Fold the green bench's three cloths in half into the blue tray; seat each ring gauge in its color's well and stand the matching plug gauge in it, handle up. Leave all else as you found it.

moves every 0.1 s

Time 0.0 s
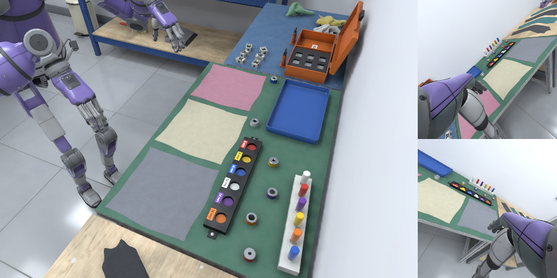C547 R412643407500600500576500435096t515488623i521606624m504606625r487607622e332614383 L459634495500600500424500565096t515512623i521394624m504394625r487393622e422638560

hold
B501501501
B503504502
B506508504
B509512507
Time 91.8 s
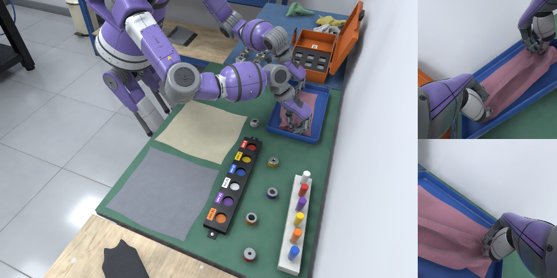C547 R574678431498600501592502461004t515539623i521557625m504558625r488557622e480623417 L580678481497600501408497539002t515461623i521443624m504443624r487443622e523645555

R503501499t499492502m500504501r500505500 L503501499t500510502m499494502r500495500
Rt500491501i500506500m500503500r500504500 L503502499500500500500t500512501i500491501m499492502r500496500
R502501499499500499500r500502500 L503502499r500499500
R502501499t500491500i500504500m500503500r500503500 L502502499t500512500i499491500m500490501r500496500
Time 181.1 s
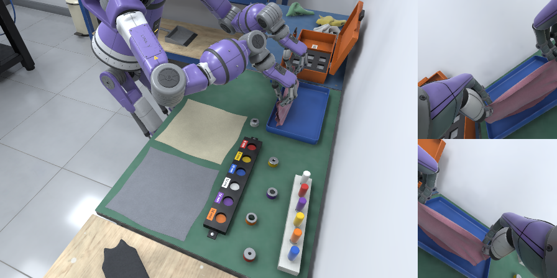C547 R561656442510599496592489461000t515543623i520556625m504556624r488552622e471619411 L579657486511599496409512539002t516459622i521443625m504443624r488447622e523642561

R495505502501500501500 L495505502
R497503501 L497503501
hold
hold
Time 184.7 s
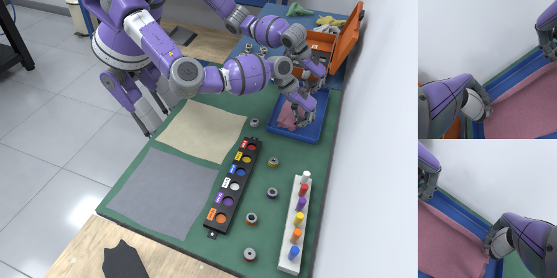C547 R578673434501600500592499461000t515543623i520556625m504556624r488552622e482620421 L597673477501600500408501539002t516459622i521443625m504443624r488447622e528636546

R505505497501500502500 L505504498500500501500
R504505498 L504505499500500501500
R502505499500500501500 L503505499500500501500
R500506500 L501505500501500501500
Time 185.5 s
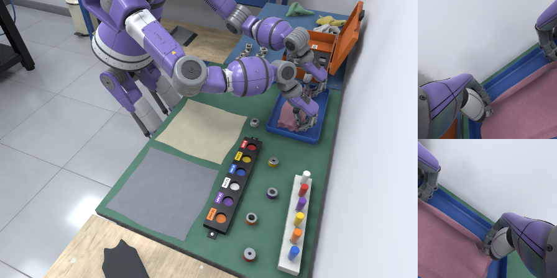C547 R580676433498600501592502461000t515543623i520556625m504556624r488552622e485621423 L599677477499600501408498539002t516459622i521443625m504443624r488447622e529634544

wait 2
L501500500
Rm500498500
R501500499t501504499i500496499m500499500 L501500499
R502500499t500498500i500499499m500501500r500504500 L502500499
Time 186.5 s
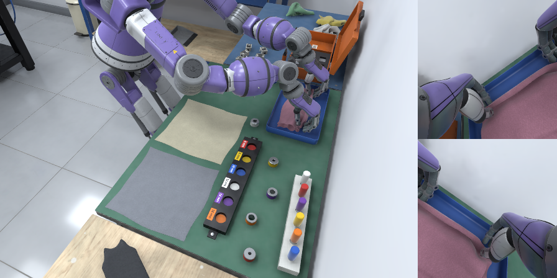C547 R581677432498600501592502461013t515533625i521561625m504561625r488561622e486620424 L600676476499600501408499539009t515464624i521440625m504440625r487441622e530633543

R503500498t500493500i500506500m500507500r500507500 L503500499t500511501i500492501m500493500r500491500
R503500499t500499500i501500500m500501500r500500499 L503500499t500503501i500499500m500499500r500498500
R503500499t500495500i500505500m500505500r500505500 L503500498t500506500i500495500m500495500r500494500
R503499499t500499500i500501500m500501500r500501500 L502500498t500501500i500500499m500500499r500499500
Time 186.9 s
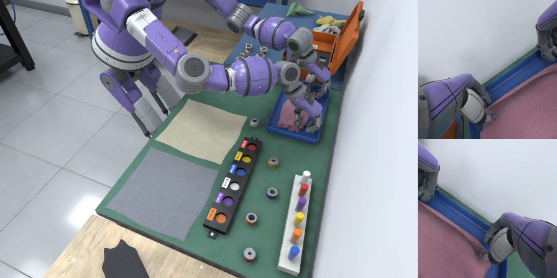C547 R582676432498600501592502461021t515529625i521565625m504565626r488565622e487620425 L602676476499600501408498539021t515471625i521435626m504435626r487435622e530632542

R504499499t500494500i499506500m500506500r500506500 L503499498t500506500i500494500m500494500r500494500
R504499499t500499500i500501500m500500499r500501500 L503499499t500501500i500499500m500499500r500500499
R504498498t500494500i500505500m500505500r500505500 L504498499t500505500i500494500m500494500r500495500
R504497498499500499500t500499500i500501500m500501500r500501500 L504497499t500501500i500499500m500499500r500499500
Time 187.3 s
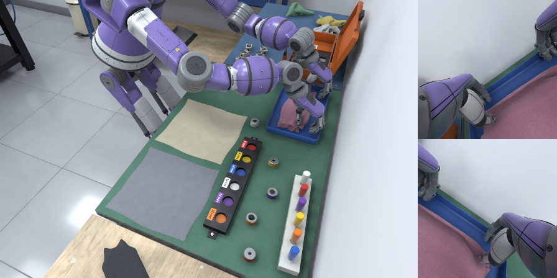C547 R584676431499600501592502461029t515525625i521569625m504569625r488570622e488619426 L603676475499600501408498539029t515475625i521431625m504431625r487431621e531631541

R504495498t500495500i500504500m500505500r500504500 L504495498499500499500t500505500i500495500m500495500r500495500
R503494498t500499500i500501500m500501500r500501500 L504493498t500501500i500499500m500499500r500499500
R502490499500500499500t500496500i500504500m500504500r500504500 L503490499499500498500t500504500i500496500m500496500r500496500
R500488500499500498500t500499500i500501500m500501500r500501500 L501488500499500498500t500501500i500499500m500499500r500499500
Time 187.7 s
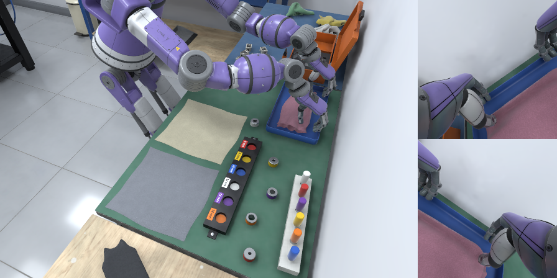C547 R585672431500600500592500461035t515522625i521572625m504572625r488573622e489618426 L604672474501600500408501540036t515478625i521428625m504428625r487427622e531630540

R498486501499500497500t500496500i500504500m500504500r500504500 L497487502499500498500t500504500i500496500m500496500r500496500e502501509
R495485502499500498500t500499500i500501500m500501500r500501500 L495485502499500498500t500501500i500499500m500499500r500499500
R491485504499500498500t500496500i500504500m500504500r500504500e492496488 L491485503499500498500t500504500i500496500m500496500r500496500
R488485505499500498500t500499500i500501500m500501500r500501500 L488485505499500498500t500501500i500499500m500499500r500499500
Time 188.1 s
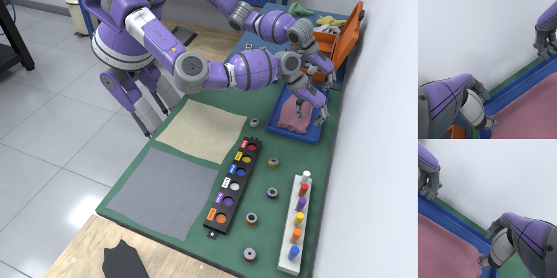C547 R583666432504600498592496461041t515519625i521575626m504576625r488576622e486617422 L602666476504600498408504539042t515481625i521424625m504424625r487424622e532631544

R485485506499500498500t500495500i500504500m500504500r500504500 L485485507499500498500t500505500i500496500m500496500r500496500
R484485507499500498500t500499500i500501500m500501500r500501500 L484485508500500498500t500501500i500499500m500499500r500499500
R485485507t500496500i500504500m500504500r500504500 L485486507500500498500t500504500i500496500m500496500r500496500
R486487506500500499500t500499500i500501500m500501500r500501500 L486487506t501501500i500499500m500499500r500499500
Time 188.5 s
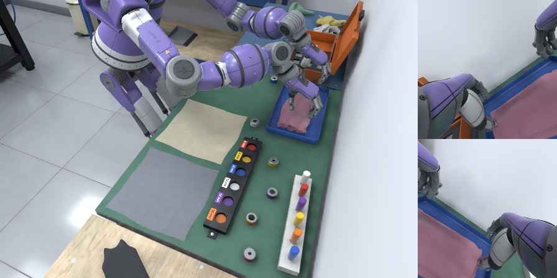C547 R577660434507600497592493461046t515516625i521577626m504578625r487578622e481617417 L596661478507600498408508539046t514483625i521422625m504422625r487422622e530634550

R489491504500500499500t500497500i500503500m500502500r500503500 L489491504499500499500t501503500i500497500m500498500r500497500
R493495502m500501500 L493494502m500499500
R497498502 Li500499500
R499499501500500500500
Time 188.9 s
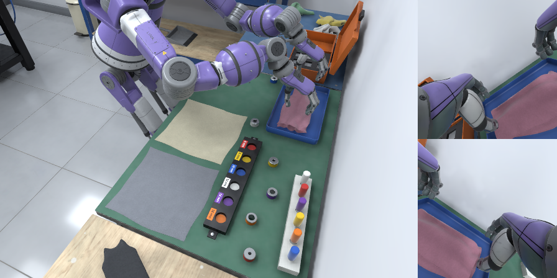C547 R574658435508600497592492461051t515514625i521580626m504580625r487581622e479617415 L593658479508600497408509539051t515486625i521420625m504420625r487419622e529636552

R500500500 L500500500
hold
Rt500499500i500501500m500501500r500501500 L500500500
R501506501500500501500t500498500m500502500 L500506500500500501500
R501514502501500502500 L501514499501500502500
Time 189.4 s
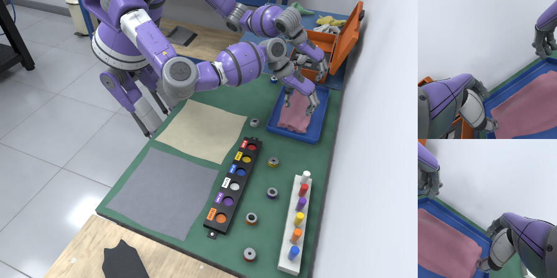C547 R574659436507600497592492461053t515513625i521581626m504581625r487582622e479617415 L593659479507600497408508539051t515486625i521420625m504420625r487419622e529636552

R501520503501500502500t500497500i500502500m500503500r500502500 L501520498501500502500
R501520503501500502500t500499500m500501500 L501520498501500502500
R500519504501500502500t500497500i500503500m500503500r500503500 L500519498501500502500
R500519503501500502500m500502500 L500519498501500502500t500501500
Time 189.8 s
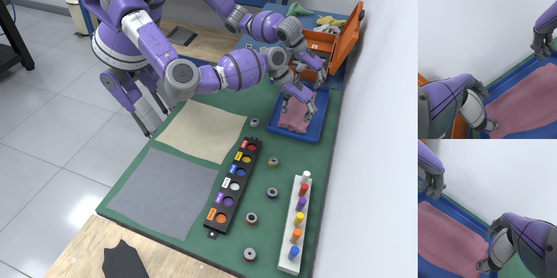C547 R574667437504600499592496461058t514510625i521584626m504584625r487584622e479620418 L593668479504600499408504539051t515486625i521420625m504420625r487419622e528637550

R501519503501500502500t500497500i500503500m500503500r500503500e503504504 L500519498501500502500
R501519503501500502500e503503505 L501519499501500502500
R500515502 L501515500
R500509501 L501509500
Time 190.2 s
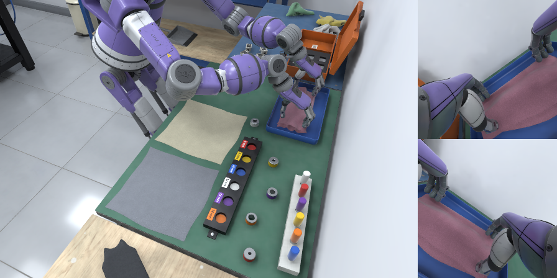C547 R574674438502600500592498461063t514508625i521586626m504586625r487586622e480622420 L593674478502600500408502539052t515487625i521420625m504420625r487419622e527638549

R500507500 L500507500
R500505500 L500505500
R500505500 L499506500
R500506500 L500506500
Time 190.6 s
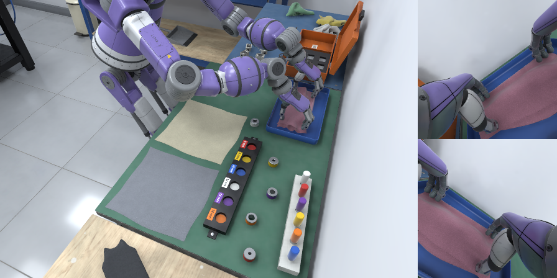C547 R574677438502600500592498461063t514508625i521586626m504586625r487586622e480623421 L593677478502600500408502539052t515487625i521420625m504420625r487419622e526638549

R500506500 L500506500
R500505500t501498500i500501500m500501500r500501500 L500505500t500501500i500498500m500498500r500498500
R500503500 L500504500t500502500
R501502500t500498500i500502500m500502500r500502500 Lm500498500
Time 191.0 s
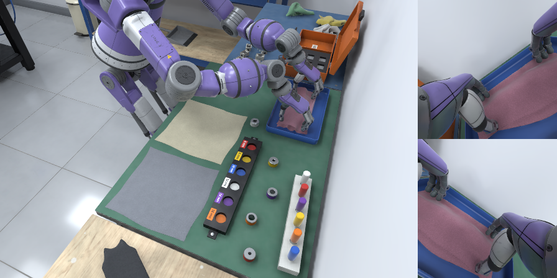C547 R574678438502600500592498461065t515507625i521587626m504587625r487587622e480624421 L593678478502600499408502539054t515487625i521418625m504419625r487418622e526639549

Rt500498500 Lt500504500i500497500m500496500r500498500
Lt500504500
Rt501498499 Lt500505500m500496500
Rt501497499i500502500m501502500r500501500 Lt500505500i499498500r500499500
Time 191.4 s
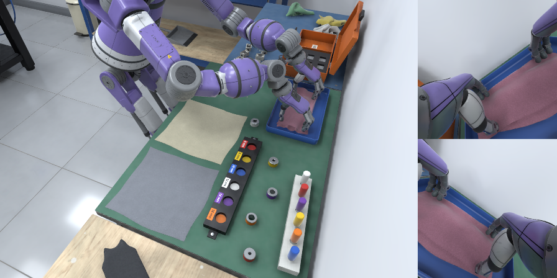C547 R574678438502600500592499461067t515505624i521588626m504588625r487588622e480623421 L593678478502600499408502539060t515490624i521416625m504415625r487416621e526639549

Lt500506500i499497500m501497500r500498500
Rt500497500m500501500r500501500 Li499496500r500498500
Rt500497500m500501500r500502500 Lt501506500i500495500m501496500r500497500
R501501499 Lt501507499i500495500m500496500r500497500
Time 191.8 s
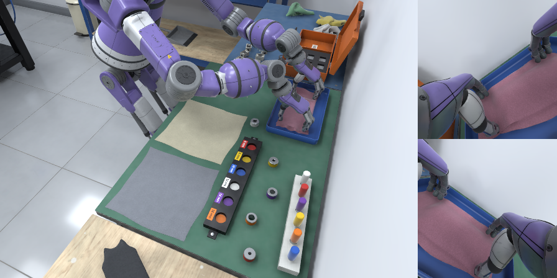C547 R574679438502600500592498461072t515503624i521589626m504589625r487590622e480624421 L593678478502600499408502539066t515493625i520412626m505412625r487413622e526639549

Rt500497500i500502500m500502500r500502500 Lt501508499i501494500m500495500r500497500
L500503500t501507499m499496500
Rm500502500 Li501500500m499499500
Lt500498501i500501500r500503500
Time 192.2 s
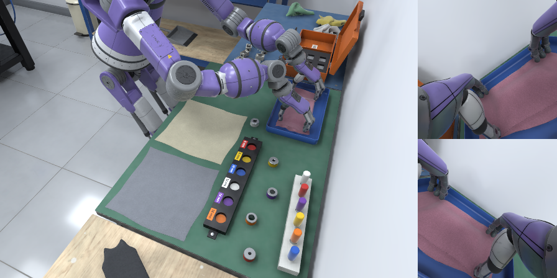C547 R575679438502600500592498461074t515501624i521590626m504591625r487592622e480624421 L594678478502600500408502539075t515499624i521409626m504409625r487411622e526639548

Lt500491501i500504500m500503500
Rt500499501i499502500 Lt501486501i499505500m500504500
Rt500500501 Lt501486500i500505500
Rt500499500i499503499m500502500r500501500 Lt501488500i500504500m500503500r500501500
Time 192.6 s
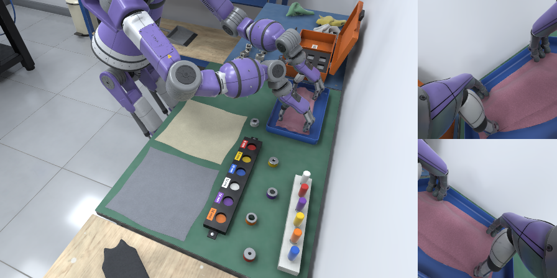C547 R574678438502600500592498461075t515502625i521591626m504591625r487592622e480623421 L593678478502600500408502539060t515488624i521414626m504412625r487414622e526638548

Lt500495500i500502500m500501500
R501501500m500501500 Lt500504500i500498500m500499500r500497500
Lt500510500i500495500m500496500r500495500
Rt499498500 Lt500511500i500495500r500495500
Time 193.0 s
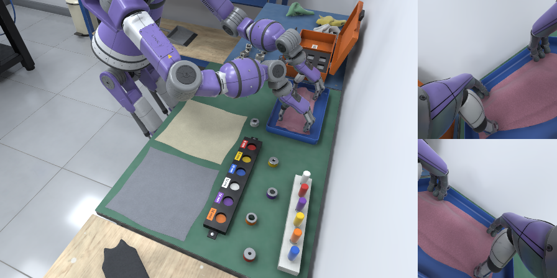C547 R575679438501600500592499461076t515501624i520593625m504592625r487592622e480623422 L594678478502600500408502539064t515491624i521412626m504411625r487411622e526638548

Ri501501500 Lt500511500
Lt501508500
Lt501506500i500499500
Rt500498500i500501501m500502501r500502500 Lt501506499i500498500m500498500r500498500
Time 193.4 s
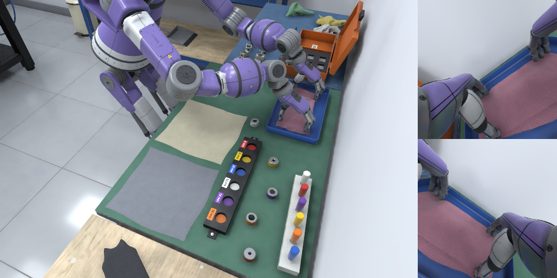C547 R575678438502600500592498461076t515501625i521593625m504592625r487592622e480623422 L594678478502600500408502539074t515499625i521410626m504410625r487409622e526638548

Li500498500
Rm500503501
R500498499t500497500m500503500 L500499501t501502500
R500494499t500501500m500500499r500496500 L500495501t501500500
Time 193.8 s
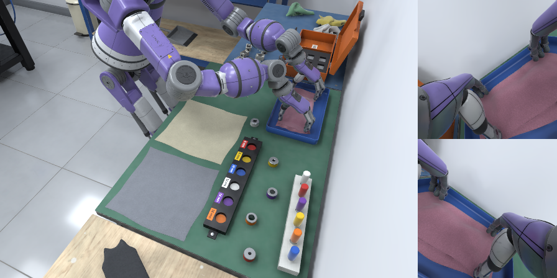C547 R575678438502600500592498461080t515499625i521594626m504594626r487594622e480623421 L593678478502600500408502539080t516503624i521408626m504408625r487408622e526639548

R501491499t500507500i500498500m500498499r500495500 L500491500
R501489500t501512501i500495501m500496500 L500489500t499497500
R499487500t501511500i500494500m500496500r500498500 L498487500t499496501
R497485500499500499500t500496499i500500499m500501500r500503500 L497485502499500499500m500501500
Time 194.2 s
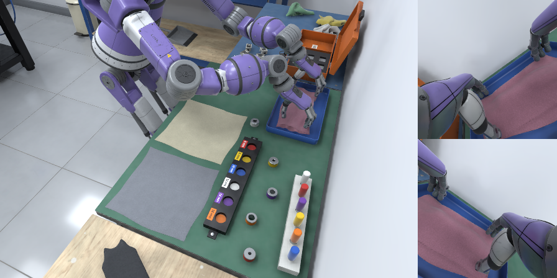C547 R575673438502600499592498461063t516511625i521588626m504590625r487589622e480622420 L593673478502600499408502539076t515499624i521408626m504408625r487407622e526638549

R496483499499500498500m500502500 L496483502499500498500e503499508
R495483499499500498500t499493499i500502499m500501500r500501500 L495484502499500498500t500499500i500501500r500501500
R496483499499500498500t500497500i500501500r501500500 L496483502499500498500t500497500m500501500
R496483500499500498500t500500501i500499500r500499500e497493492 L496483502499500498500t500501500i500500499
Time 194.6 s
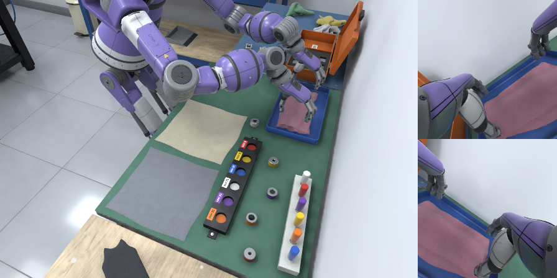C547 R573666437505600498592494461074t515502624i521591625m504591625r488592622e479621417 L591666479506600498408506539073t515497625i521409626m504409625r487408622e527638552

R496483499499500498500e496492492 L496483502499500498500t500499500i500501500m500501500
R496484499499500498500t500501500 L496484502499500498500t500500499
R498489500 L497489501t500499500
hold
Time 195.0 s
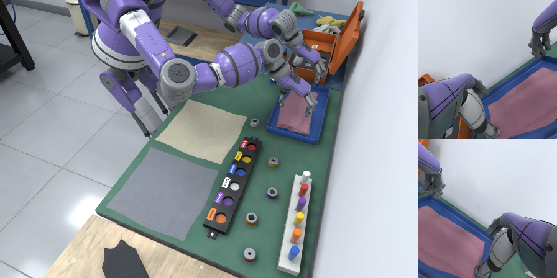C547 R572660437508600497592492461072t515503625i521590625m504591625r487591622e477618415 L590660480508600497408509539072t515497624i521410626m504409625r487408622e527637553

hold
hold
R497500501m500499500 L497499501r500501500
R493500502i500499500m499500500r500499500 L494499503t500499500i500501500m500501500r500502500
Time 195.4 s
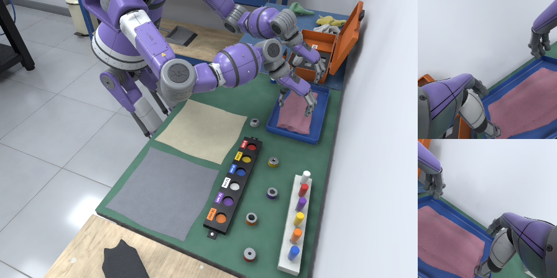C547 R571660437508600497592492461072t515503624i521590625m504591625r487591622e477618415 L589660480508600496408509539072t515497625i521410626m504409625r487409622e527638553

R487500505500500499500t500505500i500496500m500499500 L488500506t500497500i500502500
R482499508t500502500i500498500m500498500r500498500 L483500508500500499500t500499500i500501500m500502500r500502500
R477499510t500503500i500497500 L479499511t500499500i500501500m500501500
R475498511t500507500i500495500m500496500r500497500 L476499512t500494500i500503500m500503500r500502500
